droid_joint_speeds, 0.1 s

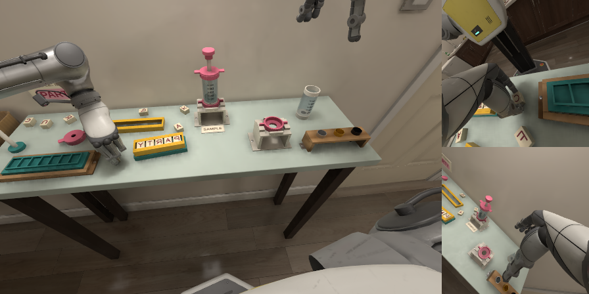R joints 20 121 12 110 -67 74 -150, 439 -353 337, 0 0 -100, 100 0 0, 104, tips 9 -10 133, 25 112 135, 7 113 135, -11 113 131. L joints 83 48 -74 93 129 -95 -101, 561 139 21, 0 0 -100, 96 29 0, 15, tips 15 -29 134, 17 -73 136, 7 -47 81, -11 -43 71. Torso joints 611. Base. Camera 128 -29 448, 62 -23 -75, -35 -94 0

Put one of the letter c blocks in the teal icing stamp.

[0.00, 0.00, 0.00, 0.00, 0.00, 0.00, 0.00, 0.00, 0.000, 0.000, 0.000, 0.000, 0.000, 0.000, 0.000, 0.000, 0.000, 0.000, 0.000, 0.000, 0.00, 0.00, 0.00, 0.00, 0.00, 0.00, 0.00, 1.00, 0.001, -0.098, -0.029, 0.010, 0.099, -0.029, 0.000, 0.000, -0.021, -0.002, 0.000, -0.025, 0.000, 0.000, 0.000, 0.00]
